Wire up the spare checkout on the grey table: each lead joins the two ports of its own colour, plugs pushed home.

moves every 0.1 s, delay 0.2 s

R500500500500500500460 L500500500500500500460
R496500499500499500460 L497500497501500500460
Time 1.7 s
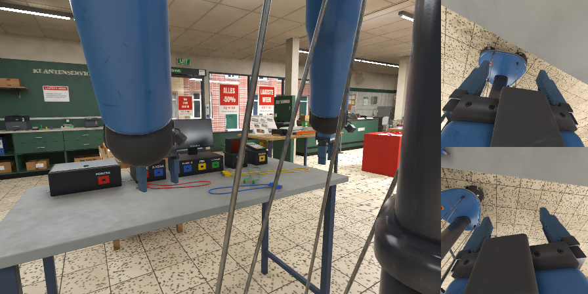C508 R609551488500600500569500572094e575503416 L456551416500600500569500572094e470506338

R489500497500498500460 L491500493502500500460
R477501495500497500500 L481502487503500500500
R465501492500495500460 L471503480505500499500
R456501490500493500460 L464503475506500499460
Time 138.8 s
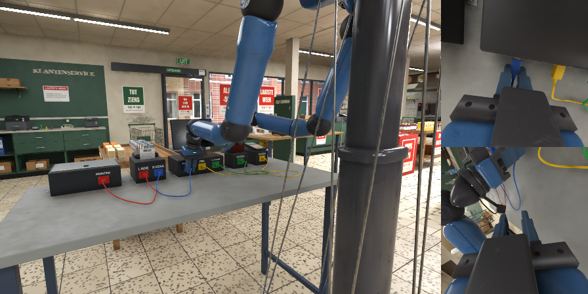C508 R499541523428557460550582528028e601513494 L462570535483594529587501549016e513512450

L494500510
L494500511
L494500511
hold
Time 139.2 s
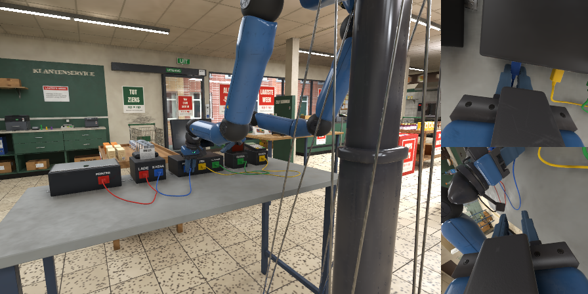C508 R499541522428557460550582528028e601513494 L462570537484594529587500549016e512511452

L495500508
L496500506
L498500503
L500500500
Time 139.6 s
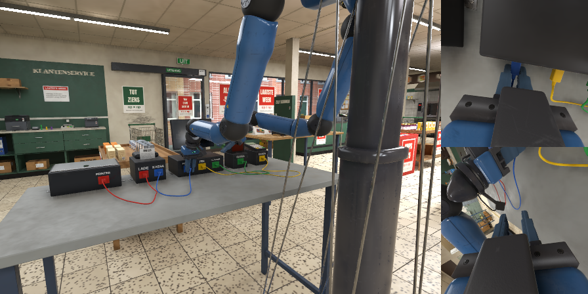C508 R499541522428557460550582528028e601513494 L462570537484594528587500549016e512511452

L501500500
hold
hold
L501499500500500500516
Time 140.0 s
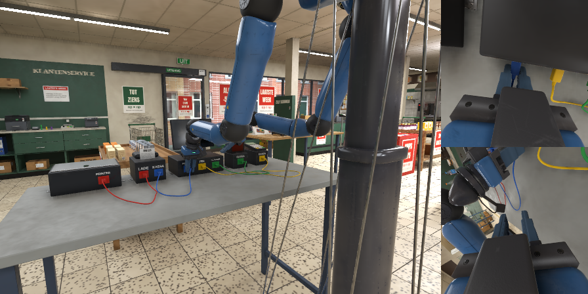C508 R499541523428557460550582528028e601513494 L462570537483594529587501549016e512512450

hold
hold
hold
hold
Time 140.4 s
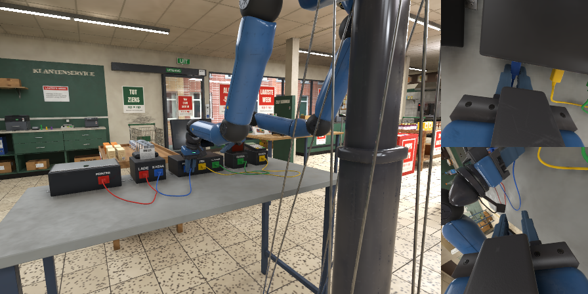C508 R499541523428557460550582528028e601513494 L462570537483594529587501549020e512512450

hold
hold
R503498502 L501496497
R507496504 L503490494
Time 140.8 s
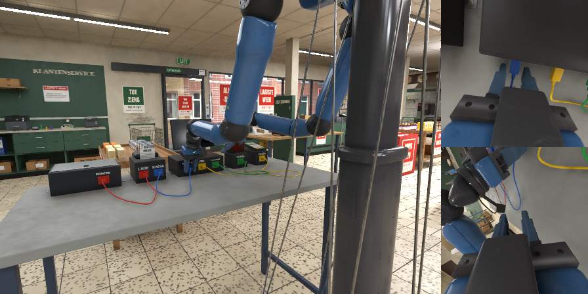C508 R499541523428557460550582528028e601513494 L462570536483594529587501549032e513512450

R513493507 L507483489
R517490509500500500540 L510477484500500500540
R516490509500500500540 L514477479500500500540
R512492507500500500540 L516479475500500500540
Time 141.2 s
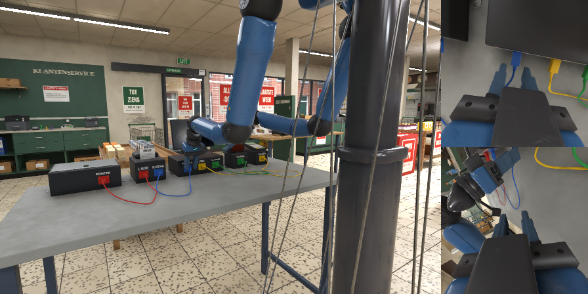C508 R504539526428558460550582528028e604513494 L464563532483594529587501549032e515514446

R506495504500500500540 L517481472500500500540
R502499501500500500540 L516483473500500500540
R500500500500500500540 L512488479500500500540
R500500500500500500526 L508493487500500500535
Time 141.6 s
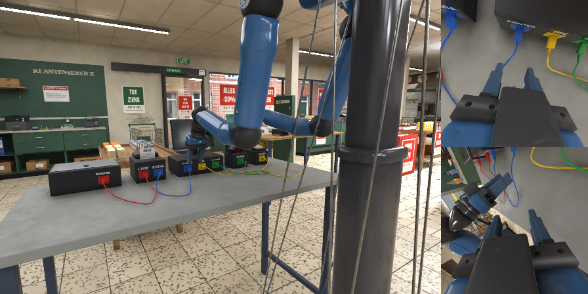C508 R508536528428558460550582528068e605514494 L471554520483594530587501549059e521516435

L504497494
hold
hold
hold
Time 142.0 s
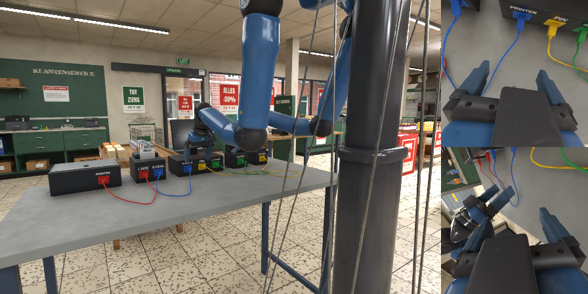C508 R508536528428557460550582528094e605514494 L473552516483594530587501549094e523517432

hold
hold
hold
hold
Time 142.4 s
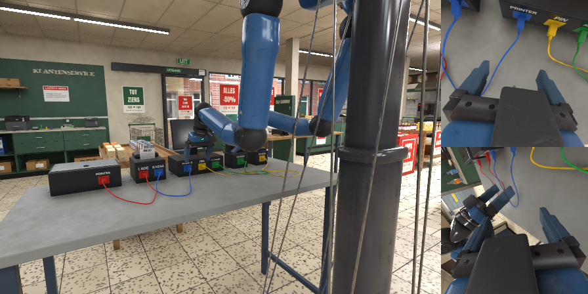C508 R508536528428558460550582528094e605514494 L473552516483594530587501549094e523517432

hold
hold
hold
hold
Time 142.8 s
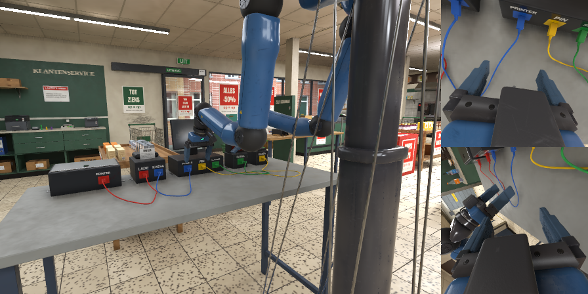C508 R508536528428558460550582528094e605514494 L473552516483594530587501549094e523517432

done
